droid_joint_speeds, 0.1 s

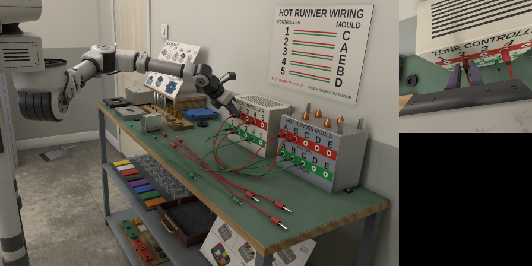R joints -54 103 99 92 112 48 -51, 943 94 143, 71 2 -71, 1 -100 -2, 21. Torso joints 634. Base. Camera 147 -995 505, 48 82 -32, 87 -50 3

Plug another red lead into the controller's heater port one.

[-0.13, 0.25, -0.12, 0.41, 0.17, 0.44, -0.76, 0.81, 0.000, 0.000, 0.000, 0.00]
